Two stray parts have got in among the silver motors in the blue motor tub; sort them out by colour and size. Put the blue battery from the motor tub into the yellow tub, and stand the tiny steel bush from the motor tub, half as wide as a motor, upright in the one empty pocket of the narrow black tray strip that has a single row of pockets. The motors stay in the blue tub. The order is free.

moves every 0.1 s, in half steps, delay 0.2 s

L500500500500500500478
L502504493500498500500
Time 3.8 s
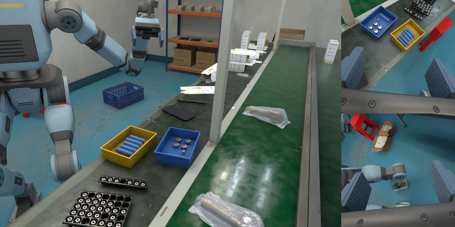C527 R335557399576547545528539412094e235599421 L477550495512554417402492480094e446603590

L505510485501494502500
L511520467503486500500
L518532447504478502500
L522542433507472502500
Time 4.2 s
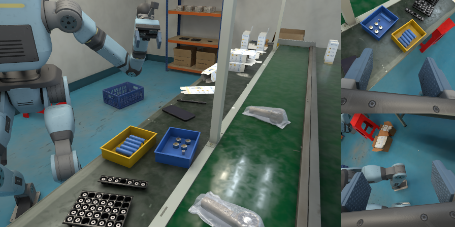C527 R335557399576547545528539412094e235599421 L478551492515555418403491477072e446602590

L527548424507468502500
L527550418507466502500
L526550420507466502500
L527550421507466502500
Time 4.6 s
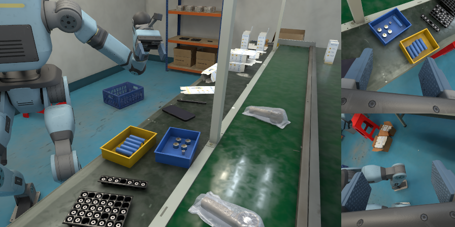C527 R335557399576547545528539412094e235599421 L483561477531559426411491456072e452599587

L527548421505466503500
L525550422507464502500
L525550422507464502500
L525550422507466502500e524502405
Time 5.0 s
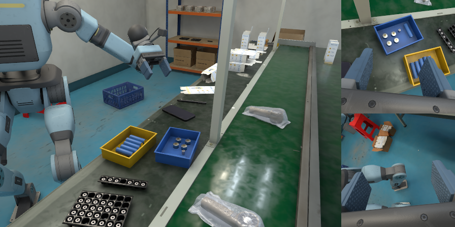C527 R335557399576547545528539412094e235599421 L488571462545563437423492437072e463594576

L526550420507466502500e514510398
L524550418505466503500e524488402
L524550421505464503500e531468407
L524546427507466502500e521472408
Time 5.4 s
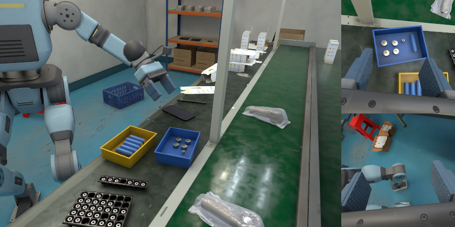C527 R335557399576547545528539412094e235599421 L495583442560568457445496417072e470593556

L520542432505472503500e515472413
L515534444504478502500e512472434
L510520465503486500500e507480457
L504510483501492502500e504490478
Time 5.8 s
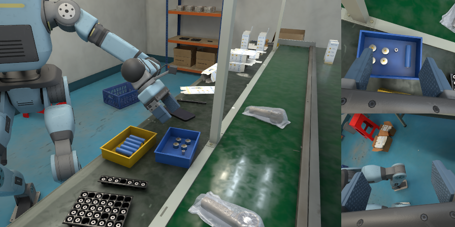C527 R335557399576547545528539412094e235599421 L500593427567570476466499406072e475587536

L502504493
hold
hold
L500500500500500500460
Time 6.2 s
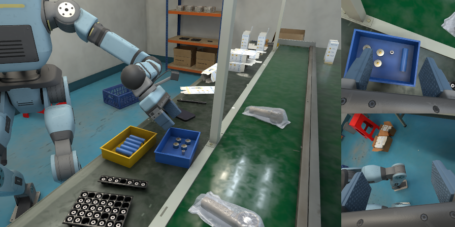C527 R335557399576547545528539412094e235599421 L501596423568571480471500404072e476584530

L500510494500500503460e504490499
L501524489501502504460e510480496
L501536483501502504463e508482491
L502544477502500506500e504488483
L502548475502500509500e503488479
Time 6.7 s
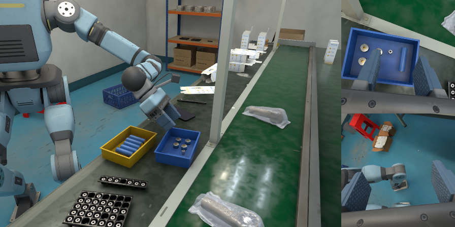C527 R335557399576547545528539412094e235599421 L501598422566572480471500404040e477582530

L502550477502502509500e501492480
L501552483e497502487
L501552489500500503500
L500550494
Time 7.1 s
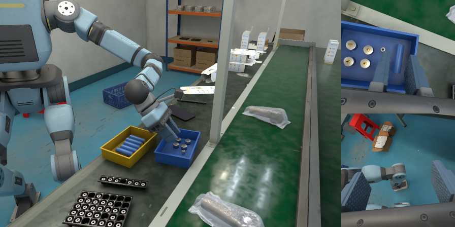C527 R335557399576547545528539412094e235599421 L502607417563575481471500404025e478579526

L500544500
L500536500
L500524500
L500512500
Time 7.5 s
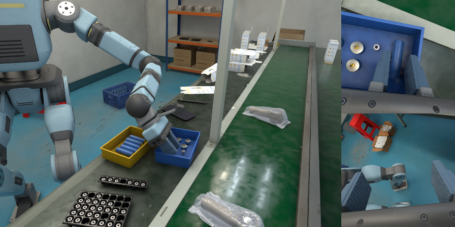C527 R335557399576547545528539412094e235599421 L502619415561577481471500404025e476583524

hold
hold
hold
L500500500500500500486
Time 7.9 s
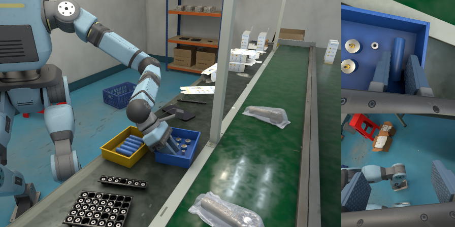C527 R335557399576547545528539412094e235599421 L502623415561576481470500404025e475584524

hold
hold
hold
hold
hold
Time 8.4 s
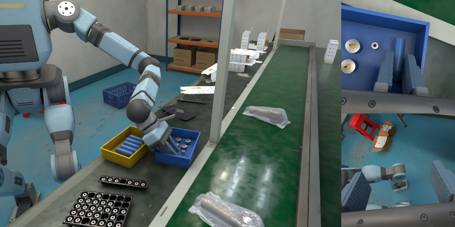C527 R335557399576547545528539412094e235599421 L502623415562576481470500404017e475584524

L500496500
L500486500
L501470502
L500450503499500496500
L490436501498502491500
L467434499498504491500e513476499
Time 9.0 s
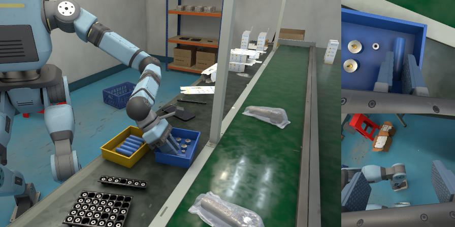C527 R335557399576547545528539412094e235599421 L502621415561577481470500404017e476583524

L443446502498506494500e517468501
L420474503500510497500e508484501
L408500503500512500500e496506495
L402508503501512502500
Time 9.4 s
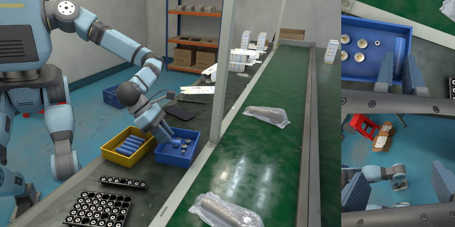C527 R335557399576547545528539412094e235599421 L497607415565573478468500405017e479577525

L405506503501512502500
L413506504501510502500e494506487
L430506502500508503500e501492486
L453504501498506501500e501492489
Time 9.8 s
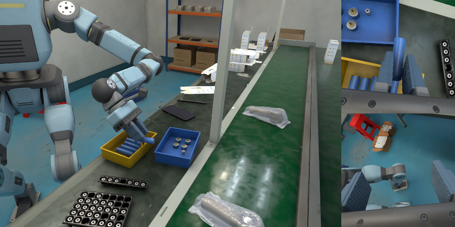C527 R335557399576547545528539412094e235599421 L477606416563573473460500408017e477580523

L474502501500504500500
L490502501
L497500500
hold
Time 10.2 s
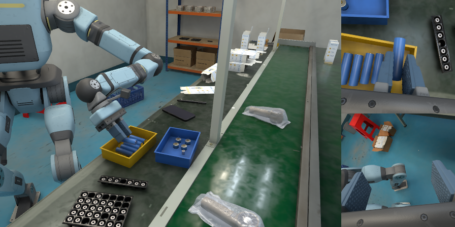C527 R335557399576547545528539412094e235599421 L463607416561573469455500411017e477579521

hold
L493508501505500509500
L483516502510500518500
L476524503514502525500
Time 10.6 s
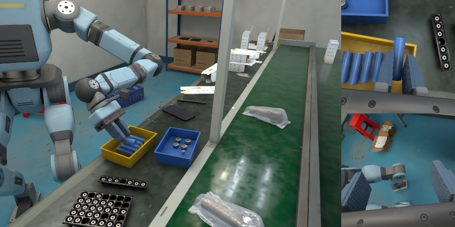C527 R335557399576547545528539412094e235599421 L462607416560574469454500411017e477579521

L474530504515502529500
L484536503516500531500
L493540501515500529500
L497534500509500519500
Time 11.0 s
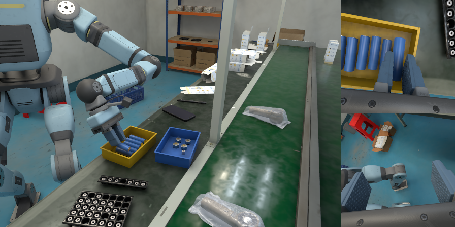C527 R335557399576547545528539412094e235599421 L458612417546585476454500411017e476581520

L500522500504500507500
L501510502
L500504500
hold
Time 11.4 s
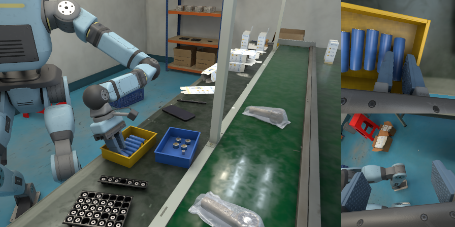C527 R335557399576547545528539412094e235599421 L457620417533593483454500411017e474583519

L500500500
L500500500500500500510
L500500500500500500505
hold
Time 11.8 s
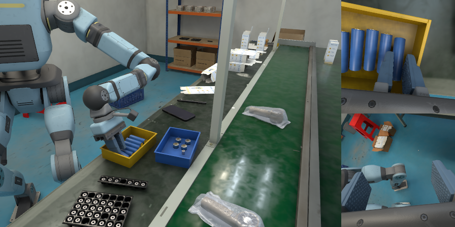C527 R335557399576547545528539412094e235599421 L457620417533593483454500411017e474583519

hold
L500498500
L500488500
L501474502499500496500
L504454502495500488500
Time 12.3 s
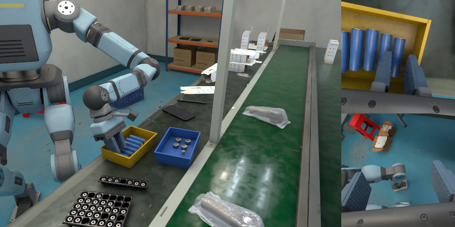C527 R335557399576547545528539412094e235599421 L457620417533593483454500411022e474583519

L513440502489500481497
L539446503486496475500
L570464508486494472500
L592482508488492474500
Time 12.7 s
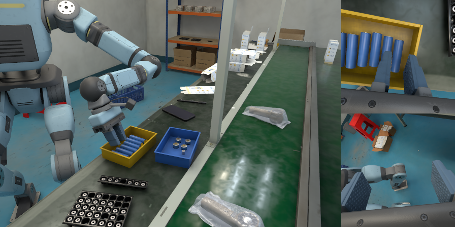C527 R335557399576547545528539412094e235599421 L458611417541589479454500411021e476580520

L600492509489490475500
L601498510489490478500
L601502510493492482500
L601508510495492488500
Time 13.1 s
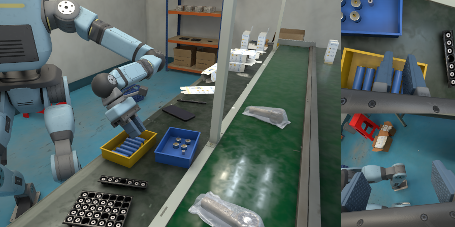C527 R335557399576547545528539412094e235599421 L477605419559576474460500409019e480575526

L597514508498490494500
L589518508497492497500
L577516507499494498500
L553510507500494500500
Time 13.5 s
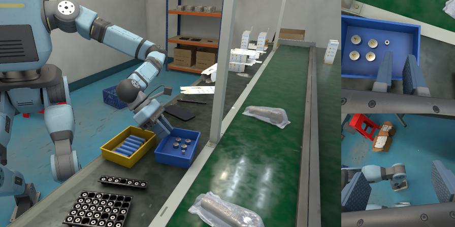C527 R335557399576547545528539412094e235599421 L499607421568570476466500406019e482571532

L531506502
L514504501
hold
hold
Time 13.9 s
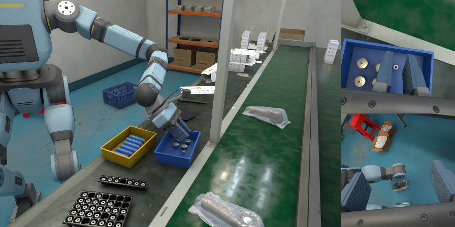C527 R335557399576547545528539412094e235599421 L511610423569569478470500405019e483570533

hold
hold
L502506496500500503500
L501514492502500506500
L502528490504500507500
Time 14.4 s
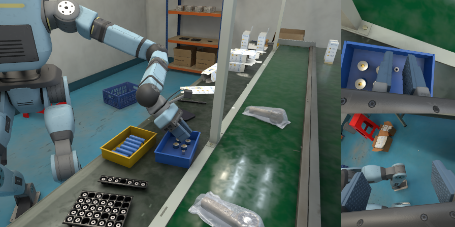C527 R335557399576547545528539412094e235599421 L512610423569569478470500405019e483570533

L503540492502500509500
L502540496502500506500
L500532500
L500522500e499502498
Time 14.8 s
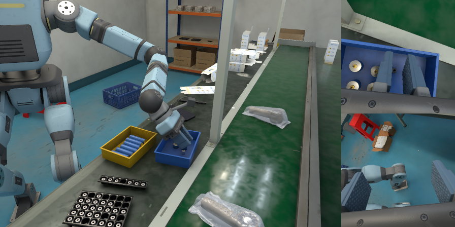C527 R335557399576547545528539412094e235599421 L513617421564574479470500405019e482573531

L500516500
L500508500
hold
hold
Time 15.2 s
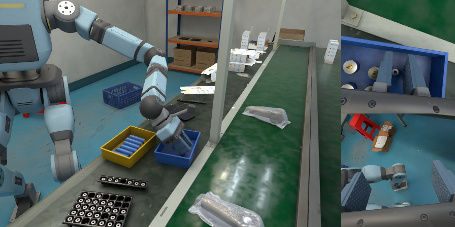C527 R335557399576547545528539412094e235599421 L513621421565574480470500405019e481574530

L500500500498500501489
hold
hold
hold
L500498500
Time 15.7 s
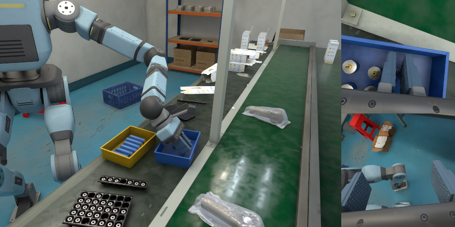C527 R335557399576547545528539412094e235599421 L513622421564574479470500405011e481574530

L500488500
L499472498
L497450500499500496500
L493434495498500491500
L469440477498500491500
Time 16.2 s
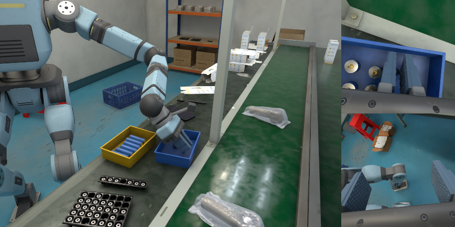C527 R335557399576547545528539412094e235599421 L512619421564574479470499405010e481573530

L442460455
L425482441500500497500
L419496438499500496500e478512429
L418502436e485488425
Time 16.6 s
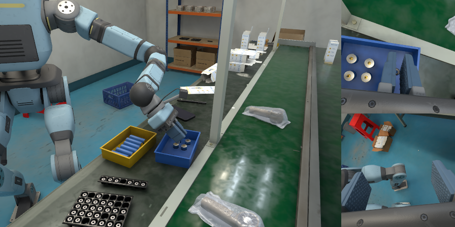C527 R335557399576547545528539412094e235599421 L506607416568570478470500405010e481572526

L418502436e487472421
L418508436e482468418
L421516436501500504500e473480420
L426522442501500507500e470490428
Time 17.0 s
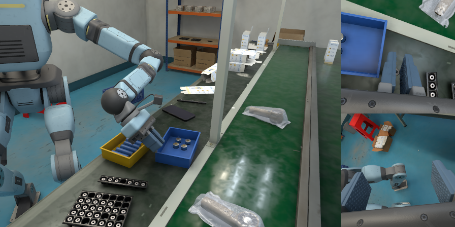C527 R335557399576547545528539412094e235599421 L488606401569569478470500405010e478571509

L436526450502500509500e470492438
L454520463502500506500e473498454
L472512477501500504500
L486506491
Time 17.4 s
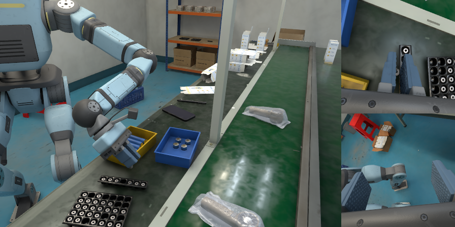C527 R335557399576547545528539412094e235599421 L472611388566572479470500405010e471568493

hold
hold
L500498500
hold
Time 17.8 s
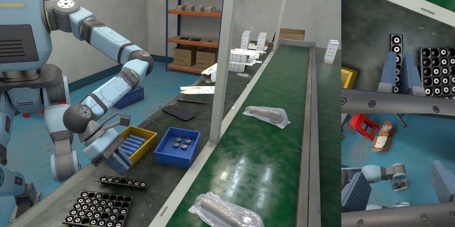C527 R335557399576547545528539412094e235599421 L468613385565573480470500405010e469568490

L500500500
L500504497
L502512493501500502500
L502518493
L502520496
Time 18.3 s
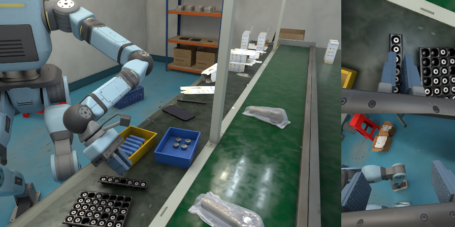C527 R335557399576547545528539412094e235599421 L468613385565573480470500405010e469569489

L502518499
L500516500
L500516500
L500514500
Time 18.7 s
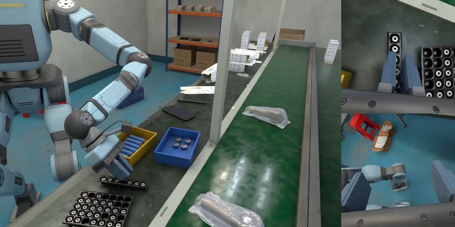C527 R335557399576547545528539412094e235599421 L469617384565574480470500405010e467570488

L500510500
hold
hold
hold
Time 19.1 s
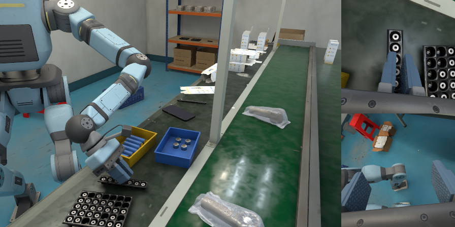C527 R335557399576547545528539412094e235599421 L469620384565574480470500405010e467571488

L500500500500500500510
hold
hold
hold
L500494500
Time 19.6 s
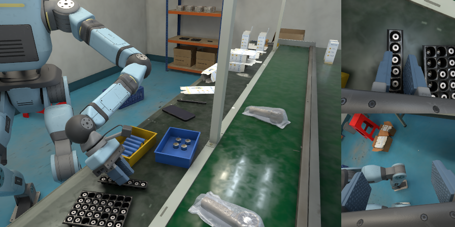C527 R335557399576547545528539412094e235599421 L469620384565574480470500405020e467571488

L500484500
L500466500
L498446501
L490430504497500497540e516468500
L475420508496500490540e519446494
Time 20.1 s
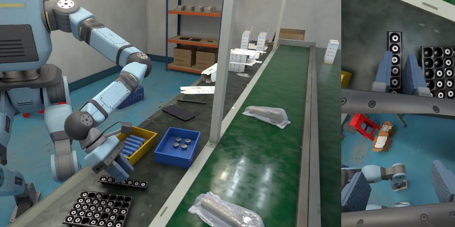C527 R335557399576547545528539412094e235599421 L469616384565574480470500405020e468570488

L467420510497500487540e518430487
L469428511497500487540e512438487
L475446508496500490533e508452491
L483466504498500494500e503466492
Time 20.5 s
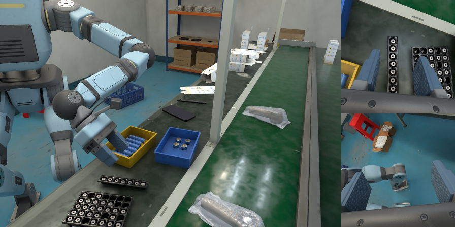C527 R335557399576547545528539412094e235599421 L465601385568570478470500405052e471559487

L491482502499498496500e500480494
hold
L500500500500500500500
hold
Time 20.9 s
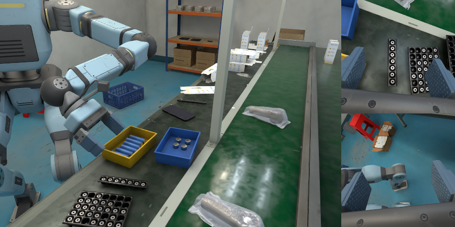C527 R335557399576547545528539412094e235599421 L460591387573564477470500405094e472551486

hold
hold
hold
hold
